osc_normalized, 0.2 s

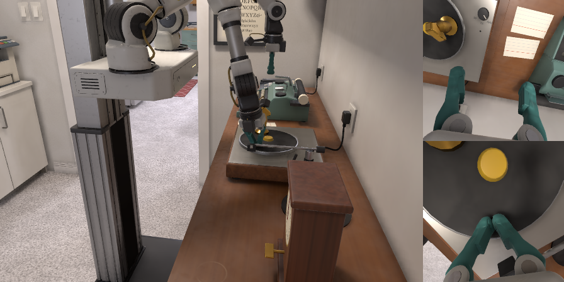R 384 -24 86, 22 13 -97, 95 -26 18, 0. L 413 222 271, 0 0 -100, 0 100 0, 72. Camera 404 -990 502, -16 90 -40, 99 17 0

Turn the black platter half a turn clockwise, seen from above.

[-0.079, 0.073, 0.006, 0.000, 0.000, 0.000, 1.00, 0.000, 0.000, 0.000, 0.000, 0.000, 0.000, -1.00]
